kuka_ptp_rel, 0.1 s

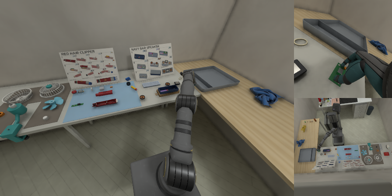R joints 28 55 -12 47 -17 46 72, 578 -408 16, 30 0 -95, 0 -100 0, 20, tips 12 17 105, 13 62 105, 6 37 62. Torso joints 353. Base. Head -16 44. Camera 19 135 549, 69 -20 -70, -27 -96 0

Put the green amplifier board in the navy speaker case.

GRIP(11.6)
SET_thumb({thumb_x 0.0, thumb_y 1.2, thumb_z 0.0})
SET_index({index_x 0.0, index_y -1.2, index_z 0.0})
